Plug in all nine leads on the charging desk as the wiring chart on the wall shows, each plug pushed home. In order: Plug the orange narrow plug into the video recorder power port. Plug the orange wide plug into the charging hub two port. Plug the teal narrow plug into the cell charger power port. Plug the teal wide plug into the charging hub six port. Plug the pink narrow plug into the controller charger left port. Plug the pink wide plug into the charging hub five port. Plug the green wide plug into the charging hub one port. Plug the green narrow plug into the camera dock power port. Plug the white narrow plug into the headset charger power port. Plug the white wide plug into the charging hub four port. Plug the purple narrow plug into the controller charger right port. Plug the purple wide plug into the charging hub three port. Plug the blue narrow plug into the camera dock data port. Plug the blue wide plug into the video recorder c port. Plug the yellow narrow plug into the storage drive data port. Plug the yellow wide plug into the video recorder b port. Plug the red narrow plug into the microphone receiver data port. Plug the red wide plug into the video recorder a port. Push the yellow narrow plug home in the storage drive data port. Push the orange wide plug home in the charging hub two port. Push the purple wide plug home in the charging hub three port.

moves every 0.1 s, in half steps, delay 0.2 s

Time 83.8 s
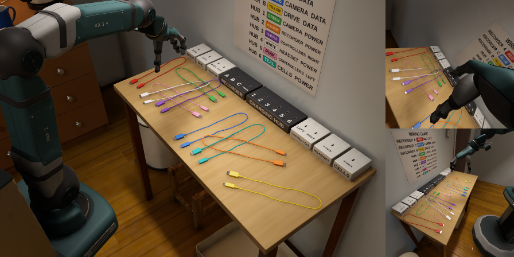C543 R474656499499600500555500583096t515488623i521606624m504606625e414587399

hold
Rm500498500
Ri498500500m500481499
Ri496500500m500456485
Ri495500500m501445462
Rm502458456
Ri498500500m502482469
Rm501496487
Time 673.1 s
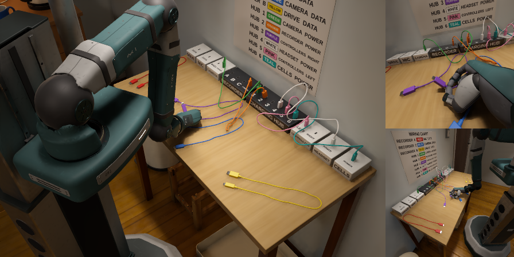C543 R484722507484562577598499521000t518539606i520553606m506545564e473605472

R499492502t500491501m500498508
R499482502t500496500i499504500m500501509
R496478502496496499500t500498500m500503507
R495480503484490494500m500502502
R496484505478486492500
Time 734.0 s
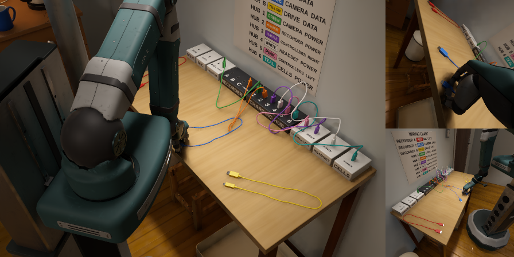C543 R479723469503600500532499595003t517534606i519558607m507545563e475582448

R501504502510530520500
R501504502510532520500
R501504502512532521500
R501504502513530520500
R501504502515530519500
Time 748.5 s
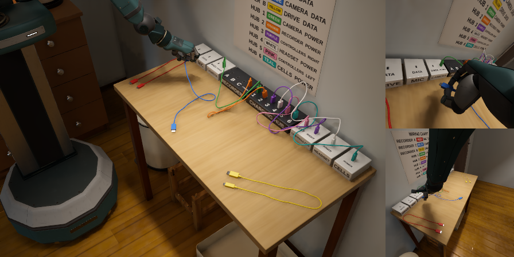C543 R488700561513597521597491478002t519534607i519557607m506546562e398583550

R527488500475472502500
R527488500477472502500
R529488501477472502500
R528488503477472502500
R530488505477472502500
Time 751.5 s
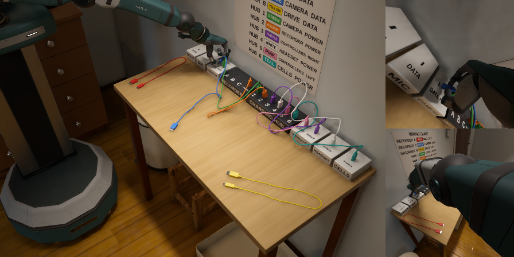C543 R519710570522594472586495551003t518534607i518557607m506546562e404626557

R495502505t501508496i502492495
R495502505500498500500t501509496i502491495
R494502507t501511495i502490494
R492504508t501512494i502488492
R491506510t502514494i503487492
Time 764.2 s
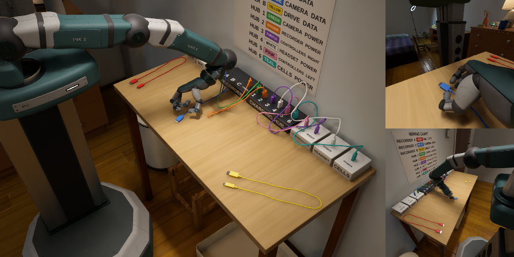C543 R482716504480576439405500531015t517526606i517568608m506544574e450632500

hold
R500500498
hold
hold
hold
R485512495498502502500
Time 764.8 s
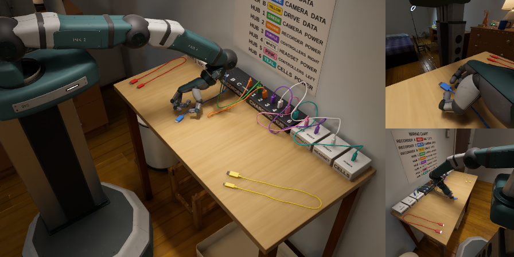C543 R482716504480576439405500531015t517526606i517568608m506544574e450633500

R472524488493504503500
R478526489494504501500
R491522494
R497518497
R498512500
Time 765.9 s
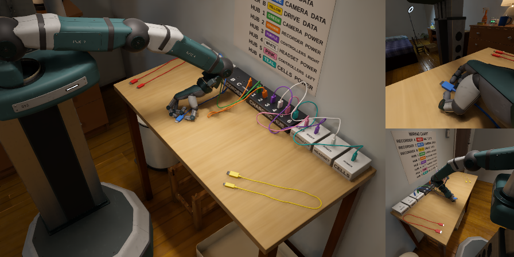C543 R478722502478574437406500533014t518526606i518568607m506544574e450636500

Rt500504500i500495500
R500506500i500495500
Ri500495500
Rt499502500
Rt499499500i500499500
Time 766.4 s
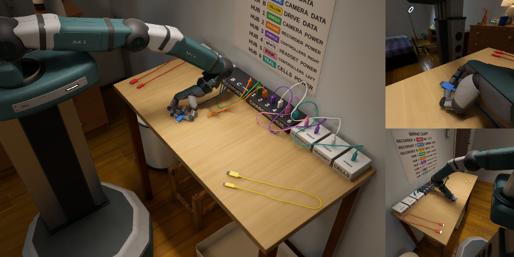C543 R478722502478574437406500533007t518531606i518562607m506544574e450636500

Rt499501499i500498499m500500498
Rt500503498i501496498m500500497
Rm500500497
Rt500505499i501495499m500500497
Rm500500497
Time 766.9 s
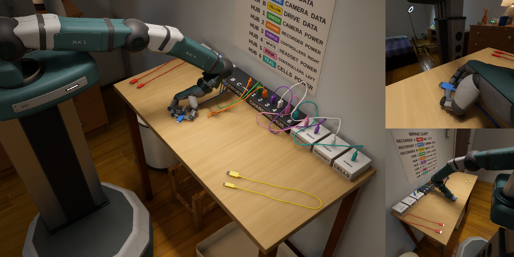C543 R478723502478574437406500533005t518532605i519561607m506544572e450636500

Ri500495499m500500497
Ri500494498m500500497
hold
Rt500505498m500500497
R498506502498500500500
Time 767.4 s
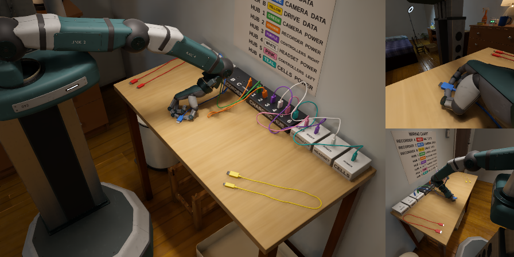C543 R478722502478574437406500533005t518532606i518561607m506544567e450636500

R482506508493500503500m500500497
R466506513485502505500
R462506514480504508500
R471506510478504507500m500501499
R483504504485504505500
R491504502
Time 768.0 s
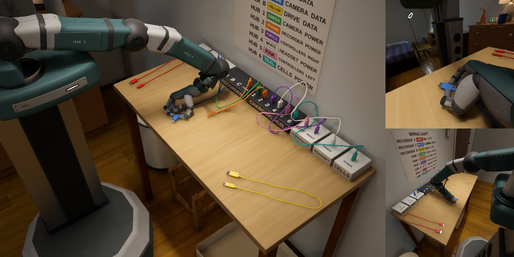C543 R472722503474566429406500535005t518532606i518560607m506544564e447641502

hold
hold
Rt500506497i501493497
Rt501508496i502491496
R495498503
R495492503497500497500t501509496
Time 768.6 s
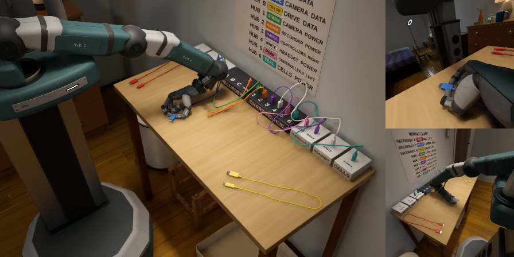C543 R471722503472562427407500536005t518532606i518560607m506545563e447642502

R497484503492506488500t500508497i501492496
R500480502487514477500t500505498i500494497m500500499
R500478500486518470500t500504498i500495498
R500480498486518470500t500505497i501494497
R502478498486520470500t500506497i501493496
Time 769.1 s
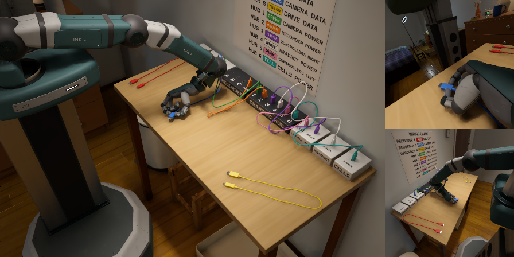C543 R471719504474560425410513542005t518532606i518560608m506545563e450627504

R502480498488522473500t500507497i501492496
R503480497488522473500t501508497i502491496m500500501
R505482495490524473500t501507497i502492496
R507484495490524473500t500506497i501493496
R509486496492524474500t500504498i500495497
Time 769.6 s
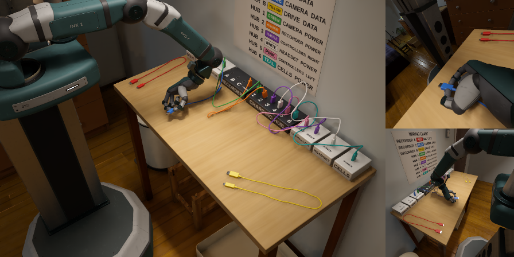C543 R471714504475558422427541554005t518533606i518560608m506545562e450610503

R511488494491526475500
R511488494491528475500
R511490494493528476500
R511490494493528476500
R514490493495528476500
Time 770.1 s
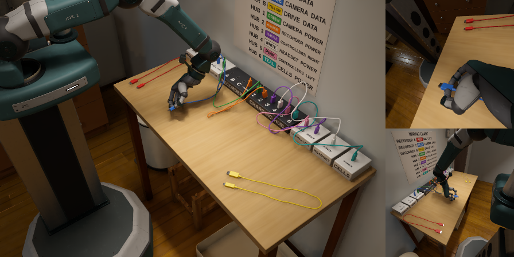C543 R474710503470557424454561564005t518532606i518560608m506545563e450599500

R514492493495528476500
R514492493495530478500
R513492495495530478500
R516494493497530479500
R516494493497530479500
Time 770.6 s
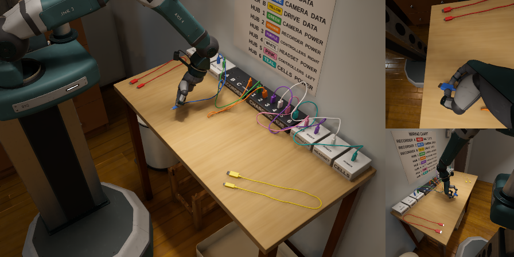C543 R477708502462560430486571569005t518533606i518560608m506545563e449590496

R516494493498530479500
R516494493498530479500
R516494493498532479500
R516494493500532480500
R516494493500532480500
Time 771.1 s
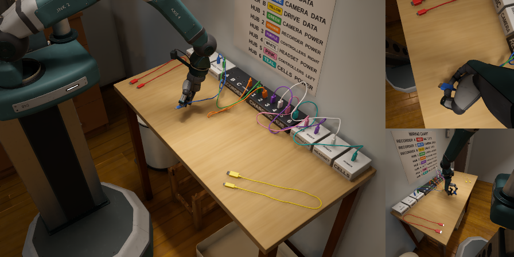C543 R481707500456567440520572566005t518533606i518560608m506545563e447583492

R516496493502532480500
R516496493502532480500
R516494491502532482500
R516494491504532482500
R516496493504532480500
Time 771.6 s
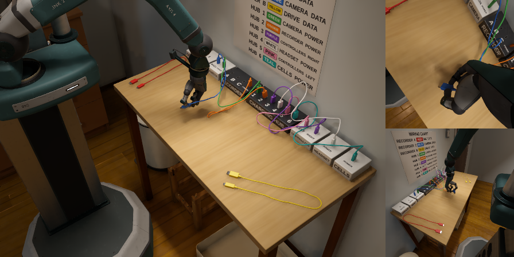C543 R485706499453576455552565556005t518533606i518560608m506545563e446577489

R516496493506532481500
R516496493506532481500
R516494493506532483500
R516496493508532483500
R516496493508532481500
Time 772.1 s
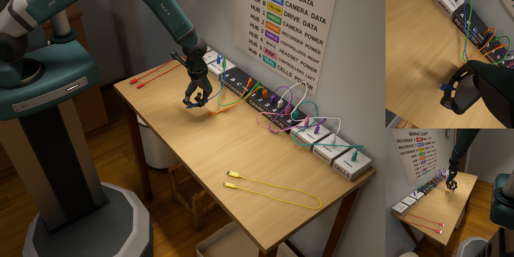C543 R490705498456586473576552539005t518532606i518560608m506545563e444572485

R516496491510530482500
R514496491510530482500
R516496493512532482500
R516494493512532482500
R516496493514530483500
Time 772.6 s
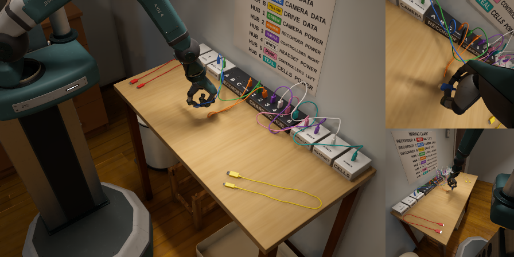C543 R495705497465594493592535518005t518533606i518560608m506545563e443569482

R516496491514530483500
R516496491514530483500
R514496493516530483500
R514498493516528483500
R516498493518528482500
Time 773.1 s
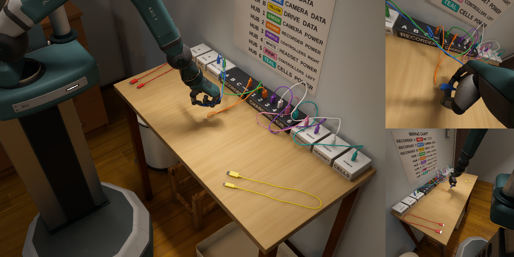C543 R500704496481597514598519495005t518533606i518560608m506545563e442568480

R516498493518528482500
R516496493520528482500
R516496491520526482500
R516496491520526482500
R516498493522524482500
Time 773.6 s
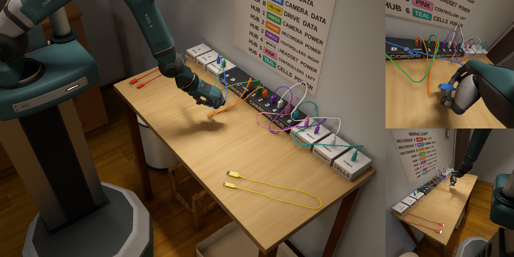C543 R505703495503594533596507471005t518533606i518560608m506545563e444570478

R516498493522524482500
R516498493524524483500
R518496492524524483500
R516498493524520483500
R509498496515512489500
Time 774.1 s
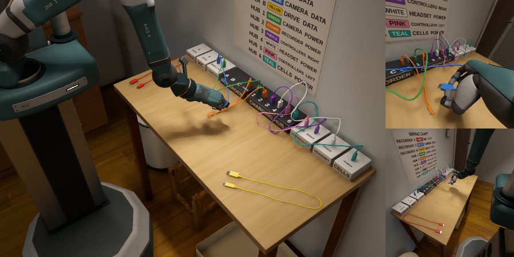C543 R510701494526583548587501451005t518533606i518560608m506545563e447575477

hold
hold
hold
hold
B496500500
B486500500
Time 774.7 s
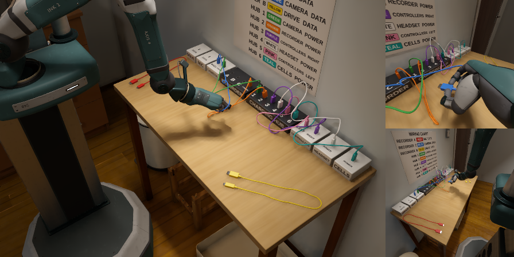C543 R512701494535577553583500445005t518533606i518560608m506545563e448577477

B471500500
B458500499
B448500499
B441500499
B438500499
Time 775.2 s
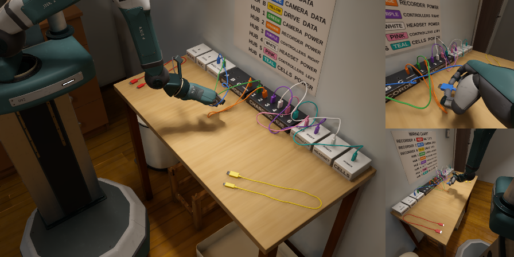C543 R505701505535577553583500445005t518533606i518560608m506545563e438577491

B440500499
B446500499
R503500497 B454500499
B465500500
B479500500
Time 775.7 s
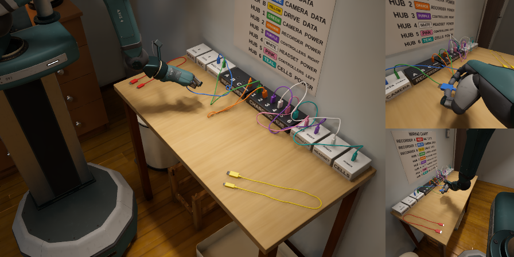C543 R488701530535577553583500445005t518532606i518560608m506545563e422577515

hold
R501502496502500500500
hold
hold
R498498502500500500500
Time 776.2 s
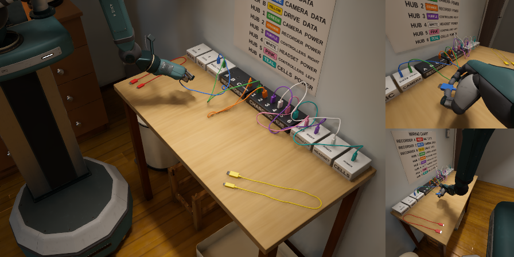C543 R484701536536577553583500444005t518533606i518560608m506545563e419577520

R505500497
R538504484493498505500
R574508471484494509500
R581506468476488509500
R567498474472482508500t500506497i501494497
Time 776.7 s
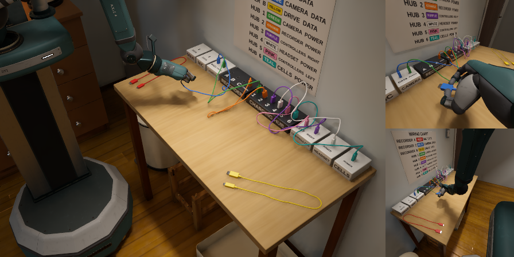C543 R489701534533580551584500445005t518533606i518560608m506545563e420578518

R553490483472478506500i501493497
R544490487472476504500t500508497i501492496
R539490490472476504500t500507497
R534490493472474504500t500504498i501495498
R531488497473474502500
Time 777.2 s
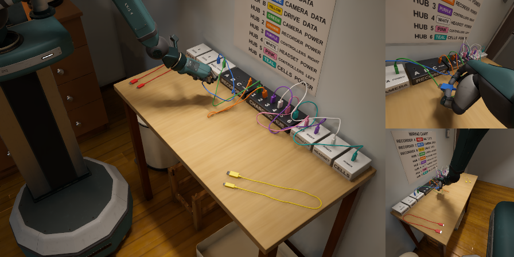C543 R504701529520592534592494462005t518533606i518560608m506545563e421581516

R529488498475474503500
R529488498475474503500
R527488500475474503500
R527488500475474503500
R527488500475474503500
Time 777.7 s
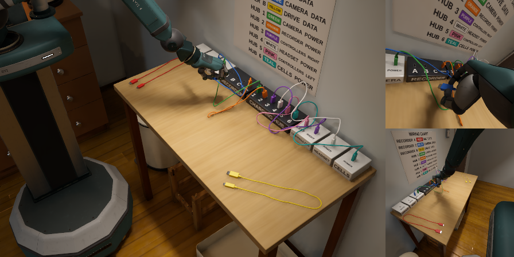C543 R512699527511598514599490488005t518533606i518560608m506545563e422582516

R528488502477472503500
R528488504477472501500
R530490504477472501500
R530490504477472501500
R531490509478470499500
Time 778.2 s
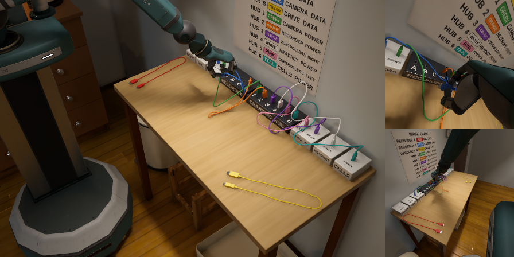C543 R520696527508600494599493515005t518533606i518560608m506545563e423586517

R532492511478470497500t500505498i501494497
R533494515478470497500t500506498i501493497
R537496520479470495500t501507497i502492496
R539500529479472491500t501508496
R541510536482472490500t501509496i502491495
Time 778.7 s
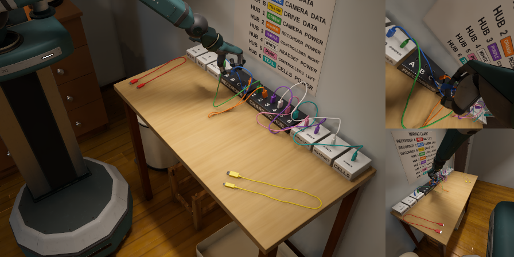C543 R529694529513596476590499543005t518532606i518560608m506545563e425593520

R541530536484476490500i501490495
R538552531489482494500
R526556522495490495500
R514546513
R505526505t501508496i502492495
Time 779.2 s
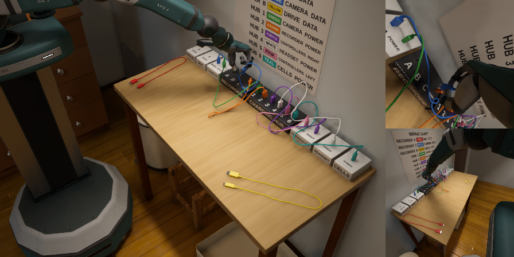C543 R540701537525591466579501561005t518532607i518560608m506545563e428613523

Rt500505498i501494497m500500499
Rt500504498i501495497
hold
Ri501495498
R500504498511510498500i501496498m500500501
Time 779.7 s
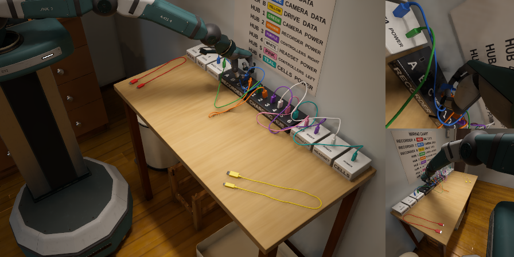C543 R541706538526591467579500561005t518532607i518560608m506545562e428617524

R501508496519520496500
R500510498517516496500t500503499m500500502
R500508500
R498510502
R496510501m500500501
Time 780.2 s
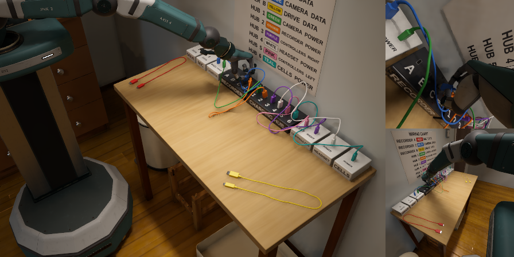C543 R541708538525593473585492552005t518532607i518560608m506545564e428618523

R495508503t500504498
R497506505t501505498i501495498
R497506505i501494498m500500499
R495506505t502506498i501493497
R492506507m500500498
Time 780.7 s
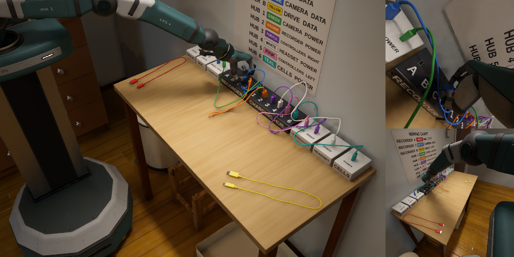C543 R540709539526593473585492553005t517532606i519560608m506545565e428618524

R492508510500498502500t501507497
R489510512
R490510510500498500500
hold
R497508503
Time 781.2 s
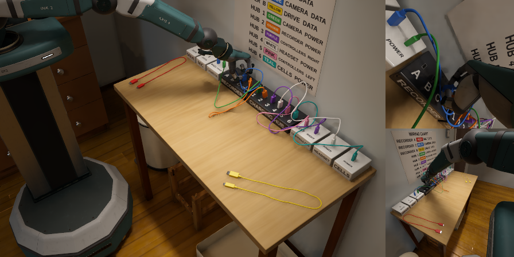C543 R539709541526593474584492553005t517533606i518560608m506545562e428616525

hold
hold
R498506498
Rt502510496i502490495
R498510498t502511495i502489494
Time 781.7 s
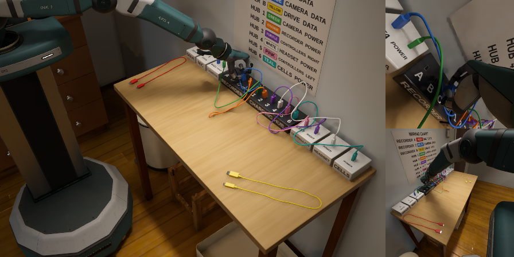C543 R538709542526593474584491554005t517533606i518560608m506545562e428616525

R498514500
R498516500
R496518499
R496522499
R496524499
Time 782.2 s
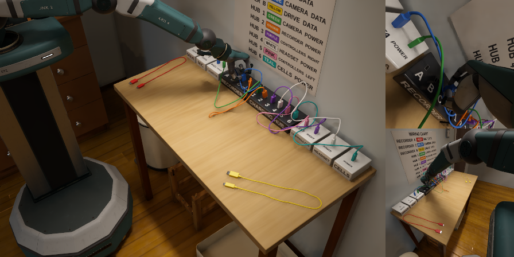C543 R539710542527593474584491554005t517533606i518560608m506545562e428616525

R494526499
R497524497
R494524499
R494528499
hold
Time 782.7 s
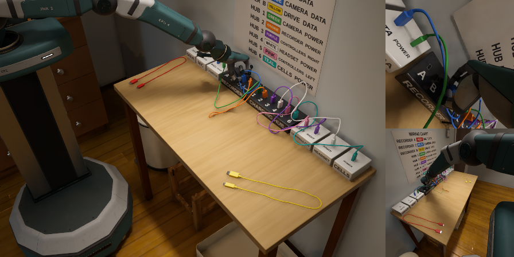C543 R538711542527593474584491554005t516533606i518560608m506545562e428618525

hold
hold
hold
hold
R496514499
R498502500
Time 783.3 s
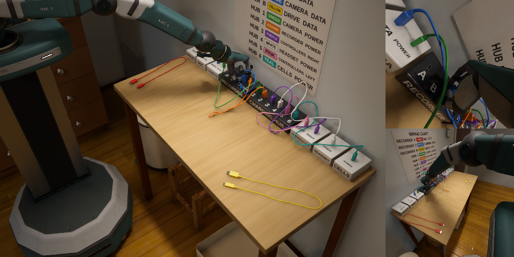C543 R538711542527593474584491554005t516533606i518560608m506546561e428618525

R500500500
hold
R498500500
hold
hold
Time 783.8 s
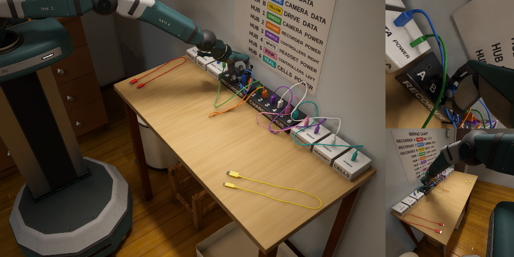C543 R538711542526593474584492554005t517533606i518560608m506545562e428617525

R497498503
R497496505t502506497i501493496m500499503
R494492511500498500500t501499499i500502498m500499506
R489486514t501494499i499508499m500499510
R489474514500498500500t500492501i499509500m500499509
